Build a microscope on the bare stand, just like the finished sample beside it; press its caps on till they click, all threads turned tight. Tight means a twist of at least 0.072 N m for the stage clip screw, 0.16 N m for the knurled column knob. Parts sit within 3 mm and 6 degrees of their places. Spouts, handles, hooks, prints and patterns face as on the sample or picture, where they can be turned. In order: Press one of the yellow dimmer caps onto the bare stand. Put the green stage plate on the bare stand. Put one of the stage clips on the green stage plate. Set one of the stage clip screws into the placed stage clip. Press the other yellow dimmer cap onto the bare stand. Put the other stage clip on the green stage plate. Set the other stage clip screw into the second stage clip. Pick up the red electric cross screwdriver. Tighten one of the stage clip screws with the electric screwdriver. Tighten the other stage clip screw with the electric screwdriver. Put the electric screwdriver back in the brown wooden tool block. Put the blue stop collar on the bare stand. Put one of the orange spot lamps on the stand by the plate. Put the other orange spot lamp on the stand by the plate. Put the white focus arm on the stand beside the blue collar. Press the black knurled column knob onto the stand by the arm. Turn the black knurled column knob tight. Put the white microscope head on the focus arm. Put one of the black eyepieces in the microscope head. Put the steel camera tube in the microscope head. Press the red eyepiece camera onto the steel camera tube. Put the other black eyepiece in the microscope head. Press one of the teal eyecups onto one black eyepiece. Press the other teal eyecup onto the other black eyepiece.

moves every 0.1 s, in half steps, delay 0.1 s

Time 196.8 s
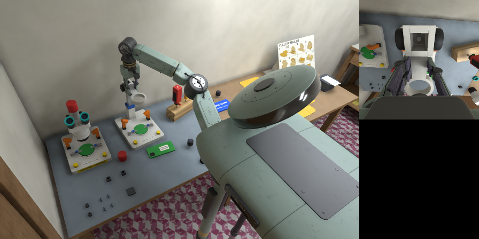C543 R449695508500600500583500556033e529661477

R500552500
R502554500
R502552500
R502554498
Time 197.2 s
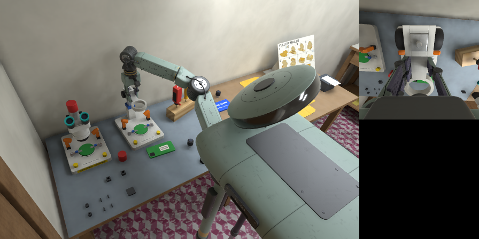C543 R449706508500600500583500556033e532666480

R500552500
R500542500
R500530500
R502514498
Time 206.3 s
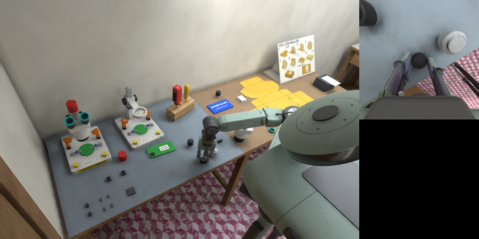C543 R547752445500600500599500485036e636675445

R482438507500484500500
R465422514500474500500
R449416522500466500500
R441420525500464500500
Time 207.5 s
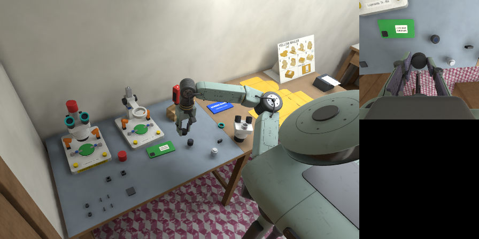C543 R515707458501600499589500546036e603661454

R486482505
hold
hold
hold
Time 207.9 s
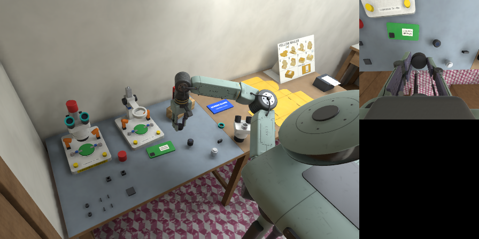C543 R513704459501600499588499548036e600660454

hold
hold
B506501500
B518503500
B532506500
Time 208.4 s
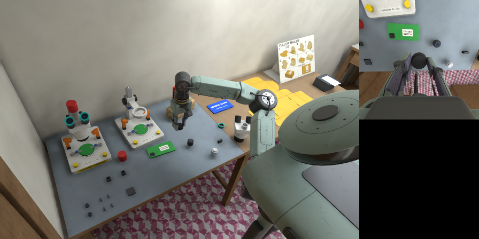C543 R512703459501600500588500548036e600660454

B543509500
B553511500
B560512500
B565513500
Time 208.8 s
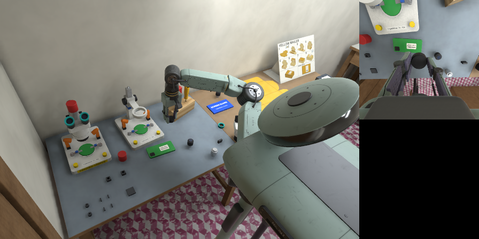C543 R499704474501600500588500548036e589660467

B566513500
B564513499
B559512499
B551510500
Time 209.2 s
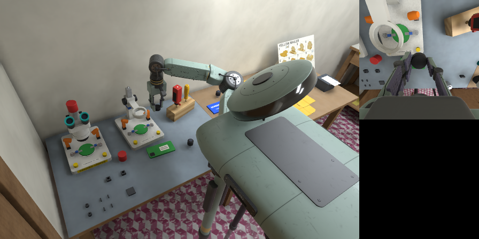C543 R481704495501600499588499548036e571660487

B541508500
B530506500
B516504500
hold
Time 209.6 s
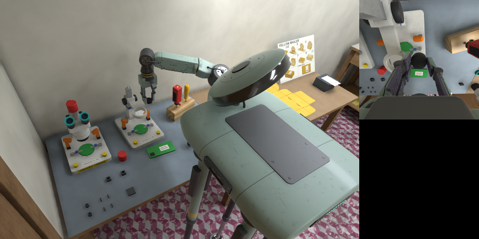C543 R470704508501600499588499548036e558660502

hold
hold
hold
hold
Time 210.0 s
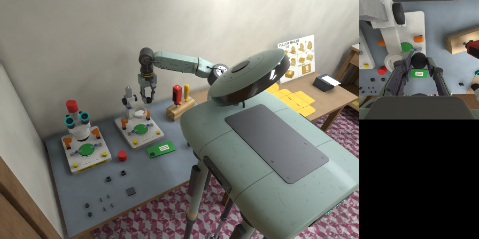C543 R470704507501600500588500548036e558660502

hold
R488482503500494500500
R474466507500488500500
R454452510500480500500
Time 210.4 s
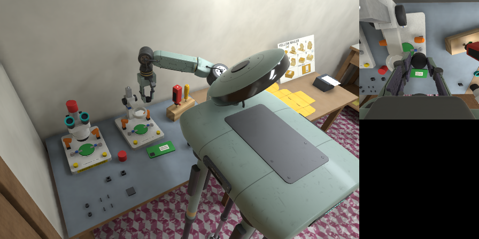C543 R467700508501600499586500551036e555659502

R437444513500472500500
R427436523502466500500
R421436530502464500500
R422446537502466500500
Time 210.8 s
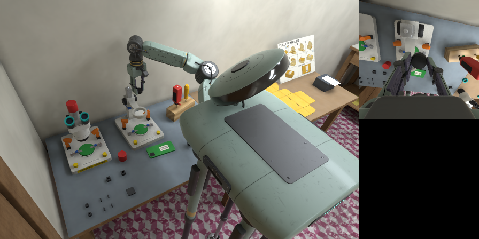C543 R453688512501600499572500569036e537656501

R430462539502470500500
R450488534502478502500
R471510521502488502500
R489514512
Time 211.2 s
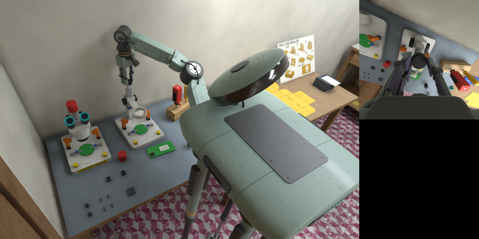C543 R443683518501600499561500580036e524656498

hold
hold
R500500500
hold
R500506500
